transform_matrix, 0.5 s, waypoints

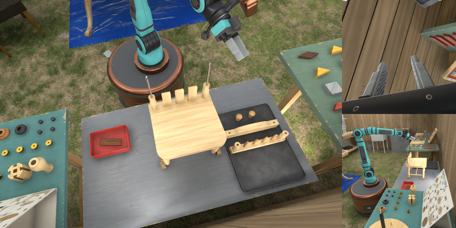R 573 -493 465, 64 -62 -45, 42 77 -47, 43. Base. Camera 460 -1000 970, -13 45 -88, 98 18 -6
matrix: -0.640 0.421 0.642 0.573 -0.115 0.774 -0.623 -0.493 -0.759 -0.473 -0.447 0.465; gripper: 0.043
base: 0.000 0.000 0.000

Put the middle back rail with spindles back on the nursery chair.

matrix: -0.918 -0.037 0.394 0.692 -0.191 0.914 -0.358 -0.572 -0.347 -0.404 -0.847 0.391; gripper: 0.046
